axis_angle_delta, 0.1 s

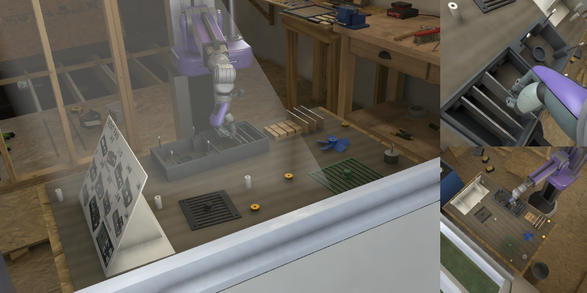R 598 -43 71, -8 46 -89, 27 -85 -46, 0, tips 16 40 122, 24 54 121, 8 52 123, -8 28 64, -17 31 57. Base. Camera 2099 -446 870, -85 20 -48, 27 96 -7

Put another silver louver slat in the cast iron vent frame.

position: -0.1 0.2 -0.5; rotation: -0.06 -0.39 -0.92 0.1; thumb: 0.1 2.2 -1.1; index: -0.1 -0.6 -0.2; middle: -0.3 -1.4 -0.8; ring: 0.0 0.0 -0.2; little: 0.0 0.0 0.1
base: 0.0 0.0 0.0
